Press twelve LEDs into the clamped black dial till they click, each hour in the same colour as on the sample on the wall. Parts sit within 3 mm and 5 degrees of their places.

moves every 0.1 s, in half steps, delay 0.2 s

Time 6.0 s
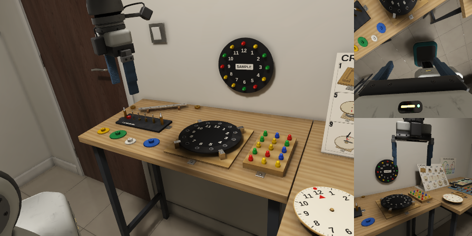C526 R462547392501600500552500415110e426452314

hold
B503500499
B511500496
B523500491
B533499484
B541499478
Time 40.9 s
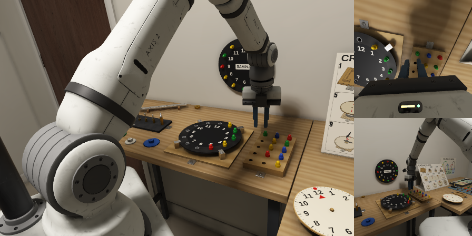C526 R559607432500600500595500469020e509489380

R504510502
hold
hold
hold
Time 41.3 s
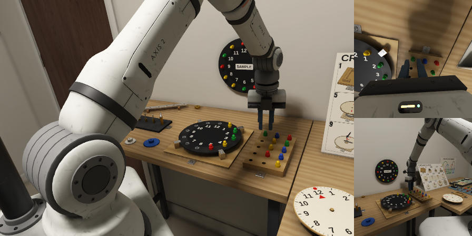C526 R560610432500600500595500469020e510491381

R500514500
R500526500500500500480
R500522500
hold
hold
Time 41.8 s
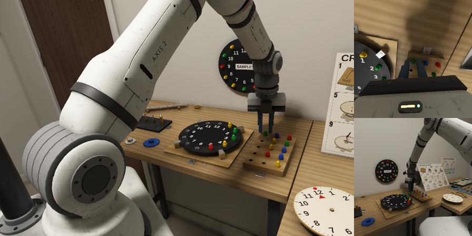C526 R560614432500600500595500469020e511493382

hold
hold
hold
hold
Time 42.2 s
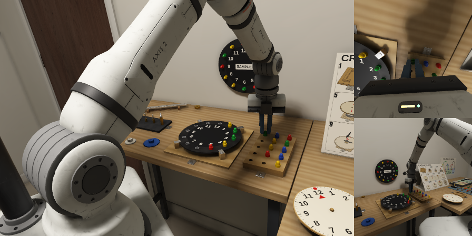C526 R560614432500600500595500469009e511493382

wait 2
R500480500
R498460499
R486442496
R470442494
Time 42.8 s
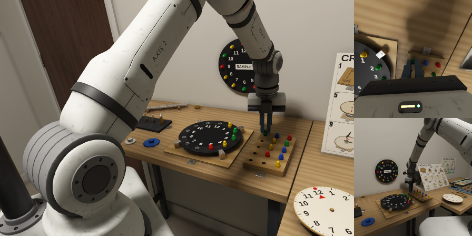C526 R560610432500600500595500469008e510491381

R439456489
R411478483
R393492480
R391496479
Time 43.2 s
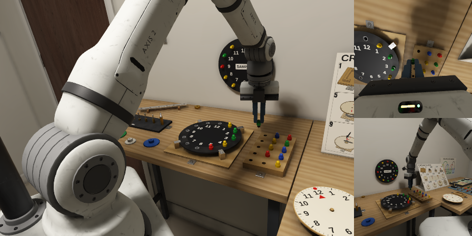C526 R549601430501600500595499468008e502481377

R393500480
R393500480
R393500480
R393500480
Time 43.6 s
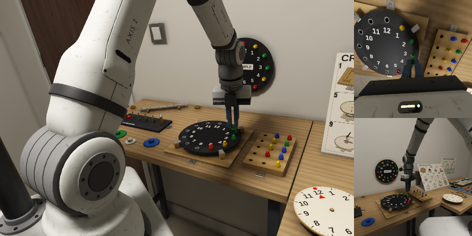C526 R527601426501600500595499469008e490473375

R399502481
R409506483
R436516487
R464522493
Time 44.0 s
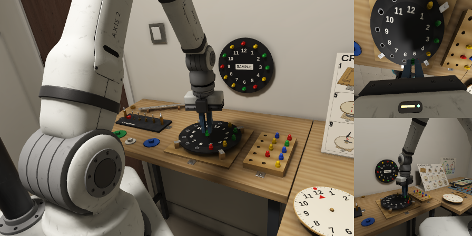C526 R506602422501600500595499469008e480468373

R486520498
R496512498
hold
hold
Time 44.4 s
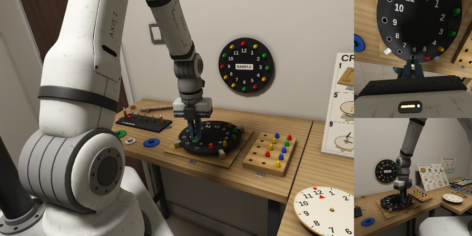C526 R501605421500600500595500469008e479469375

hold
R499512502
R499524502
R500528500
R500522500
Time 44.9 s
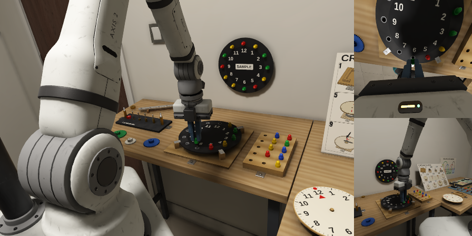C526 R501607421500600500595500469008e479469375

R499520497
R498522499
R499522497
R499526497
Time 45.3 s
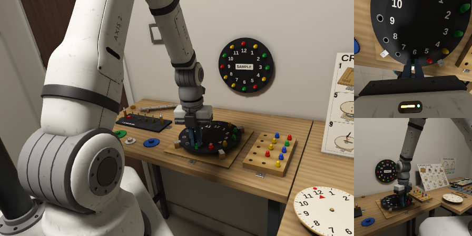C526 R501611421500600500595500469009e481472379

hold
hold
R499522497
hold
R499520497
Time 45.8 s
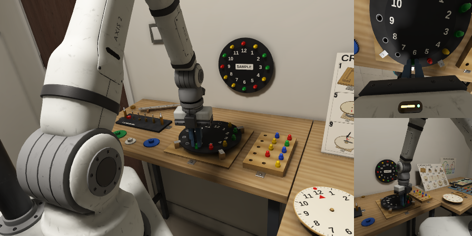C526 R501612421500600501595500469009e481472379

R498512499
R500504500497500501510
R500502500499500502507
hold
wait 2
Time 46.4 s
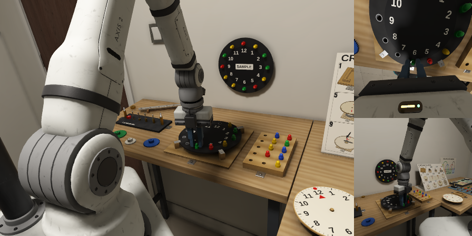C526 R501612422500600500595500469019e481473379

hold
hold
hold
R500482500500500500504
R507464499
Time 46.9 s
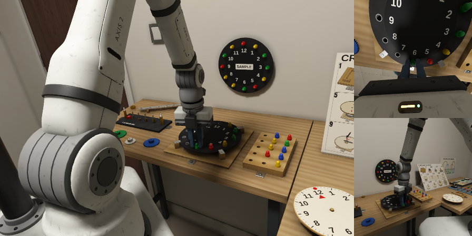C526 R501612421500600500595500469016e481473379

R535464494
R569476486
R597490483
R608496481
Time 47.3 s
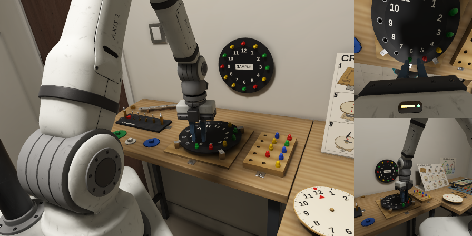C526 R506606421500600500595500469020e481470375

R612500479
R612500479
R612502479
R611502480
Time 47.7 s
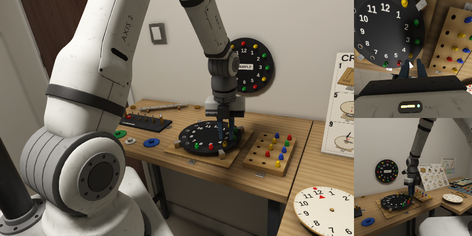C526 R528605416499600500595501469020e491472372

R606502481
R595506482
R567516485
R540524493
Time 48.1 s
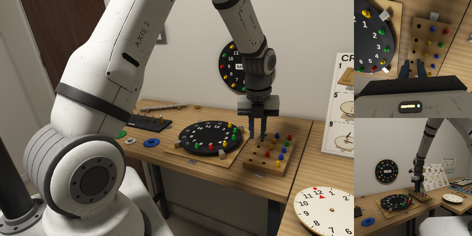C526 R552606412499600500595501469020e506479370

R516522498
R504512500
hold
R498502499
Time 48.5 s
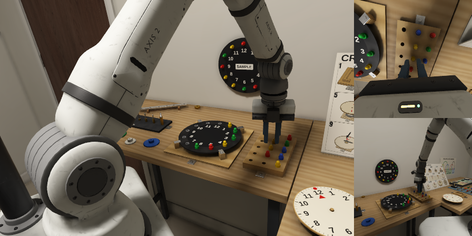C526 R558610411499600500595501469020e510482370

hold
hold
R500512500
R500524500500500500480
